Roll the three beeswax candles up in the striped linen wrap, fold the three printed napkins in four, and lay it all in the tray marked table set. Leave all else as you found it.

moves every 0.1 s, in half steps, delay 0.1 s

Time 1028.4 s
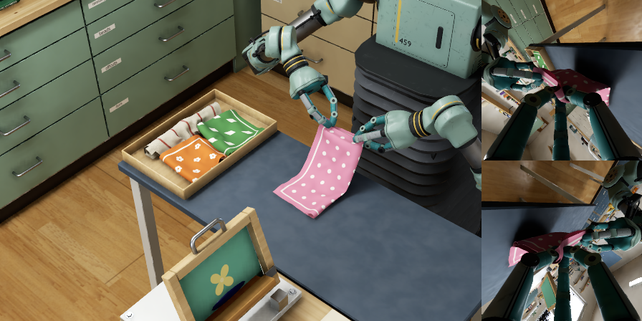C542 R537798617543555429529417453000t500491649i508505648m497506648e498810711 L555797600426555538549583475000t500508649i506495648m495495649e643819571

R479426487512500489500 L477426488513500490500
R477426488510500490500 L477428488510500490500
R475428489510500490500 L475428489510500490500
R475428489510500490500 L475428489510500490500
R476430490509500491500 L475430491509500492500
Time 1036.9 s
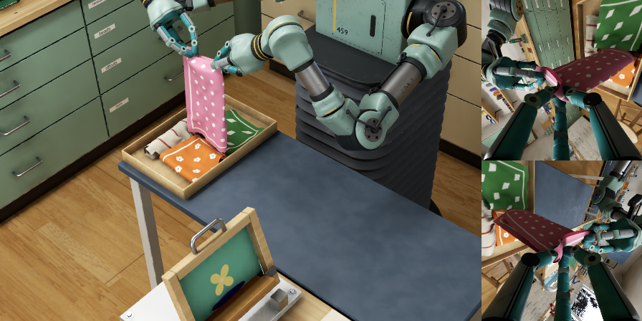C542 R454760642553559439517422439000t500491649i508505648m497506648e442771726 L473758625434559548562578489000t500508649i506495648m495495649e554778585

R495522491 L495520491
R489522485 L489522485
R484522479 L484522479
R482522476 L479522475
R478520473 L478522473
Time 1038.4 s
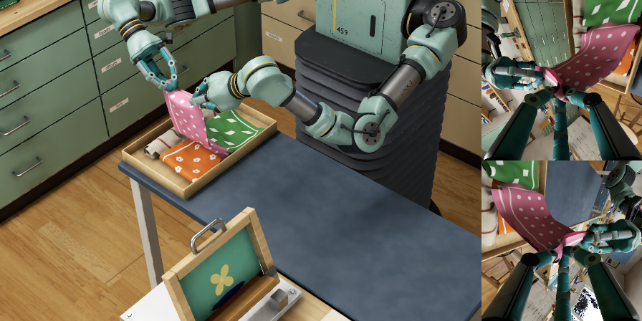C542 R441774627553559439517422439000t500491649i508505648m497506648e442773716 L459773609435559548562578489000t500508649i506495648m495495649e553781586

R476522470 L476522470
R477522472 L477522472
R481524474 L479524475
R480526477 L480526477
R484526479 L483528478
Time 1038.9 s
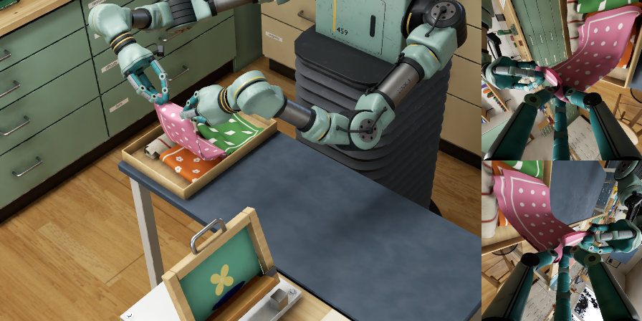C542 R435779621553559439516422439000t500491649i508505648m497506648e443771709 L453778603435559548562578489000t500508649i506495648m495495649e551780588

R485528481 L484528479
R486530483 L487528480
R487530482 L488530484
R488530484 L489530485
R490530487 L490530487
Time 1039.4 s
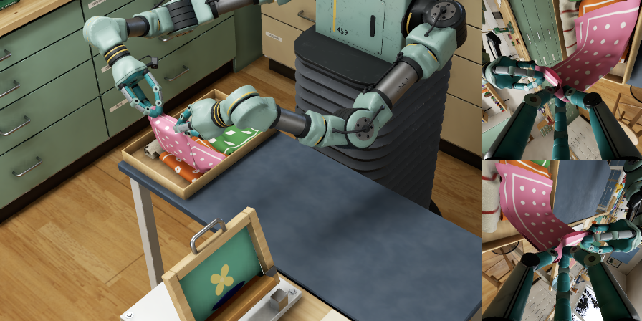C542 R431786617553559439517422439000t500491649i508505648m497506648e444771704 L450784599435559548562578489000t500508649i506495648m495495649e550780589

R491530489 L491530489
R494532490 L492530491
R494532490 L494532490
R495530491 L495530491
R499520494 L499522494
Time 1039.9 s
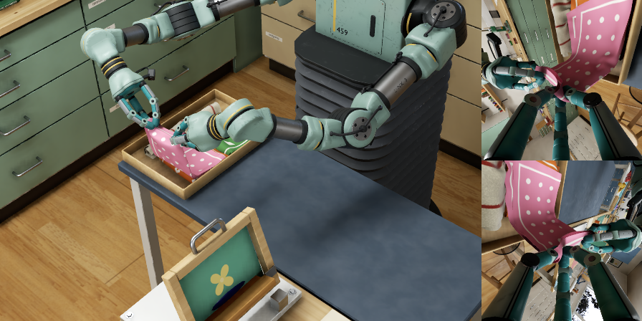C542 R429792614553559439517422439000t500491649i508505648m497506648e445772701 L447791596434559548562578489000t500508649i506495648m495495649e549781590

hold
R504502500
hold
hold
hold
R510498506500498504500 L508500507495502498500e495502507
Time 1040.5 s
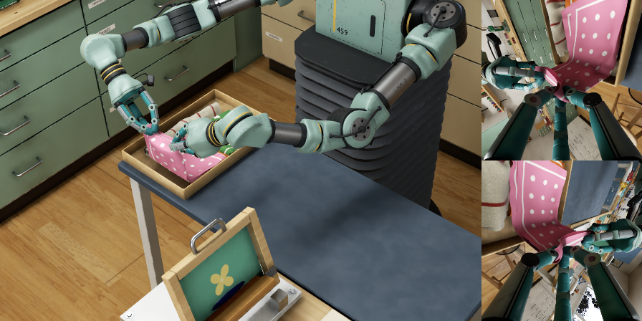C542 R428795613553559439517422439000t500491649i508505648m497506648e446773699 L446794596434559548562578489000t500508649i506495648m495495649e548781591

R517498509500496509500 L514502513490504499500
R521498513501494513500 L520506519486506499500
R523500517499492514500 L522508520484508500500
R524502519499492514500 L522510520484508500500
R524506519502492515500e502516515 L523512521485508497500
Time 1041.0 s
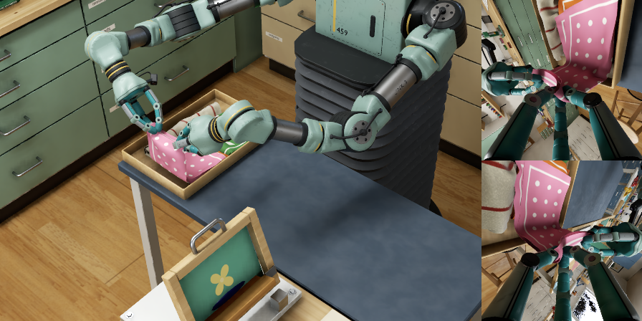C542 R430796615551563441524424440000t500491649i508505648m497506648e445774703 L449796598436563545562576481000t500508649i506495648m495495649e549784591

R524508519502492515500 L523512521485508497500
R523510521502492515500 L524514523485510497500
R524514523502492515500 L524516523486510499500
R524518523500492516500 L524518523486508499500
R526520522502492515500 L524520523486508499500
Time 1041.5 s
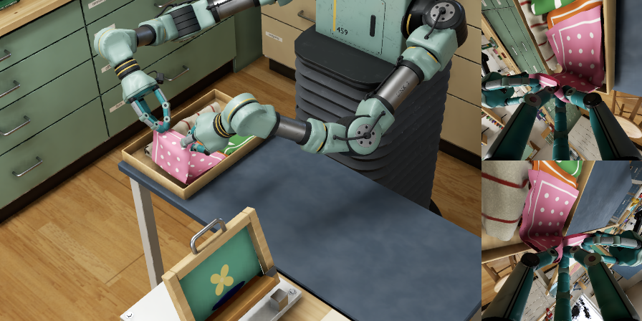C542 R434799619547568444535427441000t500491649i508505648m497506648e445778708 L453799602440568542561573469000t500508649i506495648m495495649e552786590

R524522523502492515500 L525520525486508499500
R524522523500490516500 L524520523483510498500
R524522523501490518500 L524522523483510498500
R525522525501490518500 L524522523483510498500
R524522523501490518500 L524524523483510498500
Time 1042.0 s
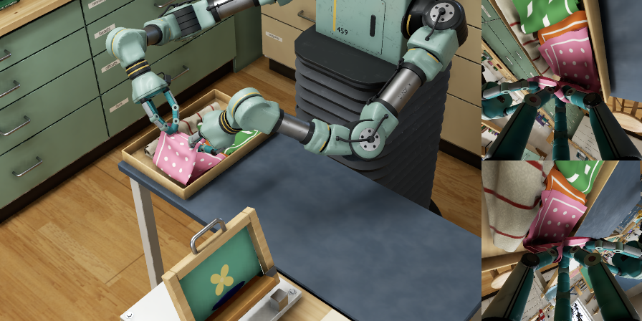C542 R439804624542573447547432443000t500491649i508505648m497506648e445781714 L457804607443573537560568458000t500508649i506495649m495495649e555789589

R524522523501490518500 L523522521481510499500
R523522521501490518500 L522522520481510499500
R520520519501492518500 L521520518483508498500
R520520519502492515500 L520520516485506497500
R517518518501494513500 L519518517487506498500
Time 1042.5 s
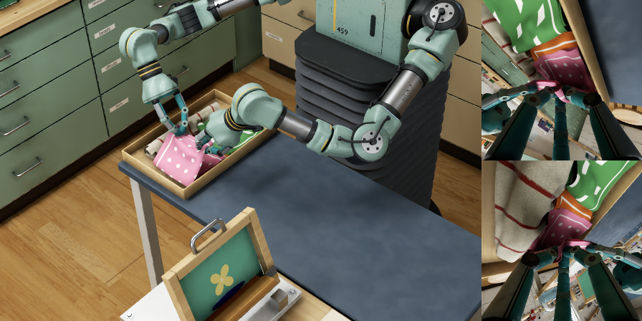C542 R443809628536578449558438447000t500492649i508505648m497506648e445784720 L461809611446578532558561446000t500508649i506495649m495495649e557791589

R516516516502494512500 L518518515487506498500
R515516515501494513500 L517516514487506498500e505496493
R512514514501494511500 L516514512487506498500e506492490
R509510511500496509500 L513510507e504490491
hold
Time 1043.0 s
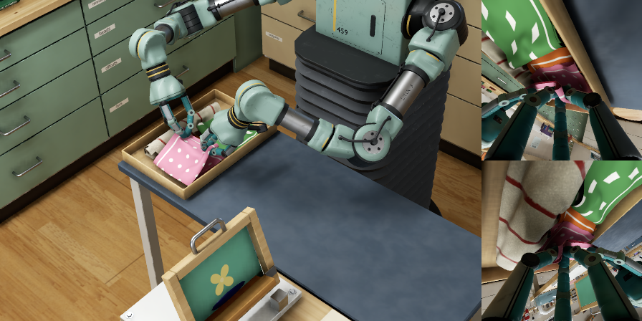C542 R445813631532581451565444449000t500492649i508505648m497506648e446786724 L463813614449582527556556439000t500508649i506495649m495494649e558792588

hold
hold
L503496498
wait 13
R501494502t500521488i477486484m520484484 Lt500479488i477515483m524517482
R501490502t500513492i485491490m512489490 L505494497t500487492i485510488m515512488
Rt500501496i497498496m498497496 Lt500500496i499503495m501503495
R500488504t500500498i499499498m496498499 L506494499t500499498i500502498m499502498
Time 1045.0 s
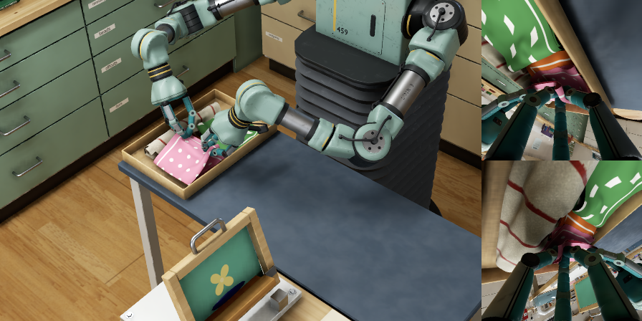C542 R446814631531582451567445450000t500492649i508505648m497506648e446786725 L464814615449582526556555438000t500508649i506494649m495494649e558791587

R500490504t500491499i507503499m488503500 L508494498t500508498i508498498m491498498
R500490504t500487499i511505499m485504500 Lt500513499i513496499m486496499
L506492499t500513499i513495499
R503492501t500496500i505503500m495502500 Lt500506500i506497500m494497500
Lt500500501i501499501m499499501
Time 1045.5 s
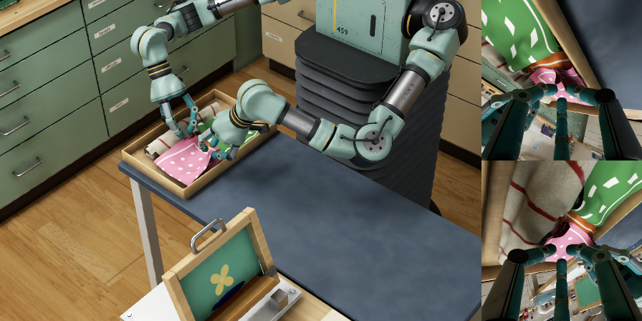C542 R445812632531582451567445450023t500480646i516509646m483509646e446785725 L465814614449582526556555438022t500520646i516491646m484491646e559791586

R502492503t500499500i502501500m499501500 L504494500t500500501i501499501m499499501
R498492508t500499500i502501500m499501500 L510492497
R493488513 L514490492i501499500
R486486519 L522488486m499499500
R480482522 L526486481
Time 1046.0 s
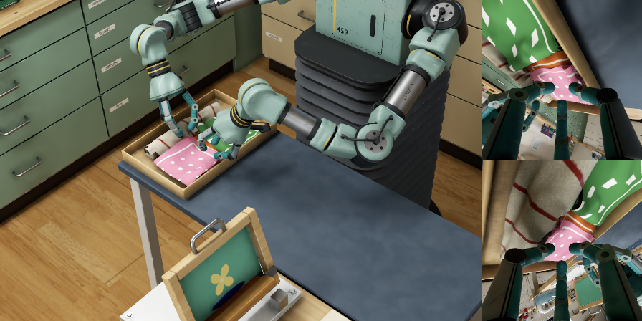C542 R445812633531582451567445450028t500478646i519511646m481511647e445784726 L465813614449582526556555438027t500521647i519490647m482490647e560790586

R476480527 L532484475
R477476529t500495500i504502500m496503500 L535480473t500504500i503498500m497498500
R477468533t500494500i505503500m495503500 L540472473t500506500i505497500m495497500
R481458536 L546462476
R486446540 L553450480
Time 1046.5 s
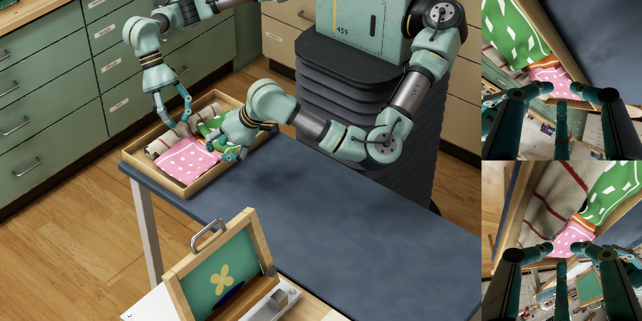C542 R440808638531582451567445450035t500475646i522513646m478513647e444781730 L471810609449582526556555438033t500525647i521488646m479488647e565789582

R492436543 L558442481
R499434547 L565438482
R503436546501500502500t500495500i504502500m496502500 L568438482t500504500i503498500m497498500
R510442547m495503500 L570444486498500501500t500506500i505497500m495497500
R515448547500500504500 L571450488497500502500
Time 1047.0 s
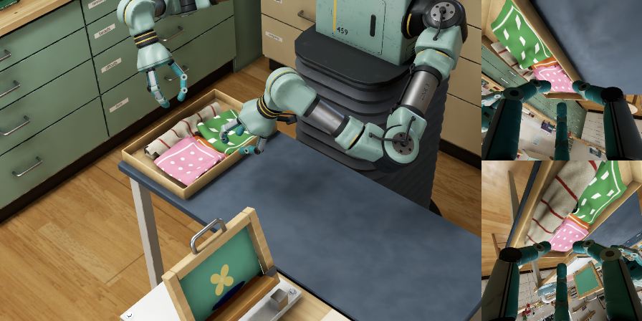C542 R437797646531582451567445449041t500471646i525514646m476514647e443774736 L482799605449582526556555438040t500528647i525486646m476486647e572785575

R518454549498502508500t500498500 L574456488
R522456552496502509500i501501500 L576458489494500501500i501499500
R529458555496502509500 L577460491494498501500
R532460558498502508500 L578460493494498501500
R537462562498502508500 L581462493494498501500
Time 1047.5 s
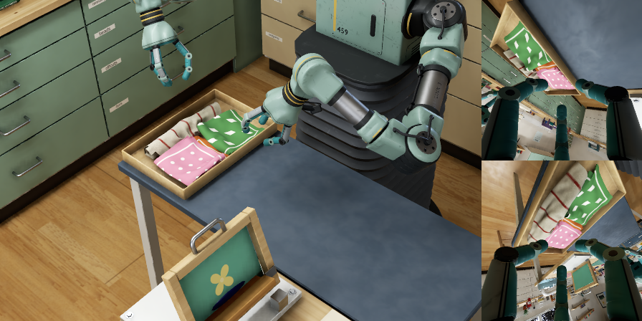C542 R440787656526582450569447450050t500467646i528516646m471517647e444770746 L497790603448582523556553436051t500533647i529483647m471483647e583780569

R541462564497502506500 L584464494494498501500
R544464567497504506500 L587466495495498503500
R549466571498502508500 L589468498495498503500
R553470574498502508500 L591470499495498503500
R556472576498502508500 L595472502494498501500
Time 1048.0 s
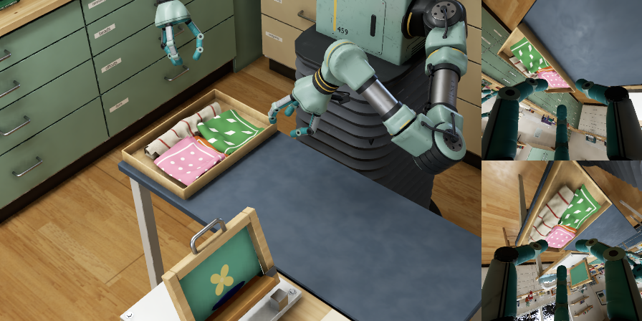C542 R448781669520583447570450449050t500467646i528517646m471517647e448765761 L513783602446582518556552435051t500533647i529483647m471483647e595776564

R563474579498502508500 L595474502494498501500
R568476581498502508500 L599476504494498501500
R574480582498502508500 L600478506494498501500
R574484578497502506500 L597482505494500501500
R556488556 L574488505
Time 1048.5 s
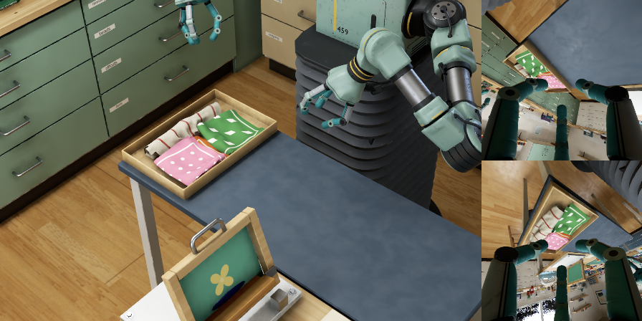C542 R459776685514583446572454449050t500467646i528517646m471517647e462747784 L532778603444582514556550434051t500533647i529483647m471483647e609773562

R534492532
hold
L502500499500500500500
R499500503500500500500
hold
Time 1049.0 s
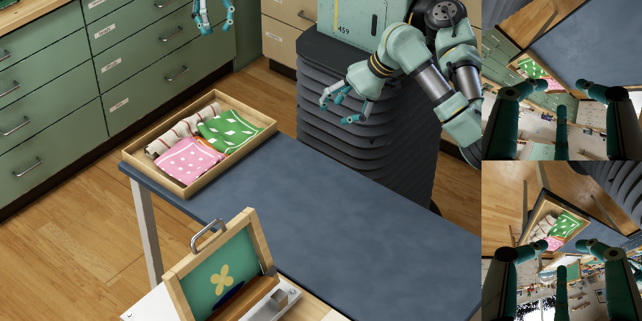C542 R466775692513582444573454449050t500467646i528517646m471517647e474734793 L540777603444582513556549433051t500533647i529483647m471483647e617772562

R504496503
hold
hold
R502498499
hold
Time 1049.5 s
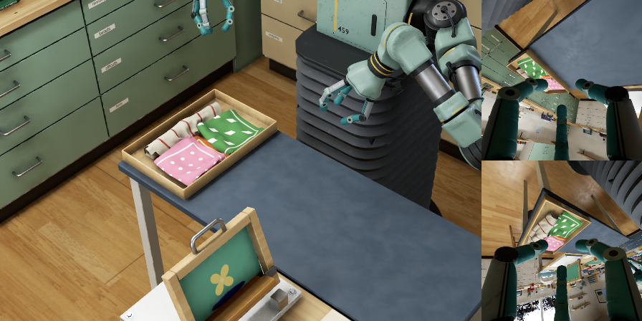C542 R466775692512582444573454449050t500467646i528517646m471517647e474734793 L541777603444582512556549433051t500533647i529483647m471483647e617772562

hold
hold
hold
hold
hold
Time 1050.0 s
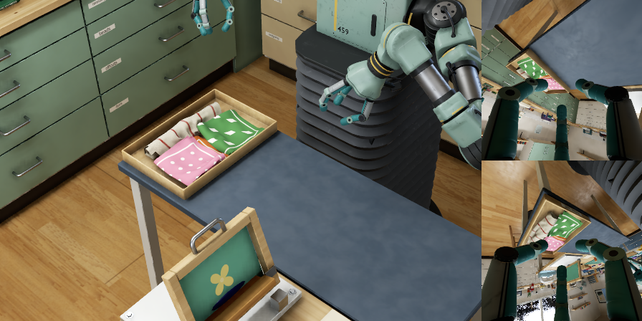C542 R466775692512582444573454449050t500467646i528517646m471517647e474734793 L541777603444582512556549433051t500533647i529483647m471483647e617772562

hold
hold
hold
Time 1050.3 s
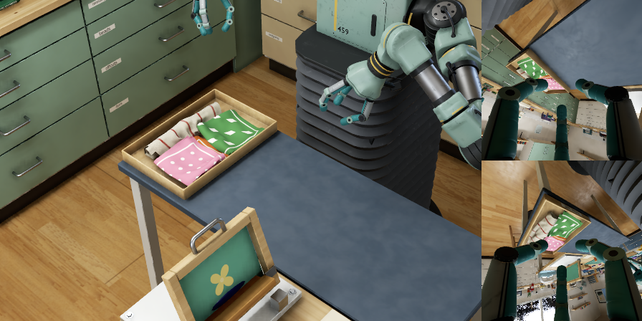C542 R466775692512582444573454449050t500467646i528517646m471517647e474734793 L541777603444582512556549433051t500533647i529483647m471483647e617772562

hold
hold
hold
hold
hold
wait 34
done
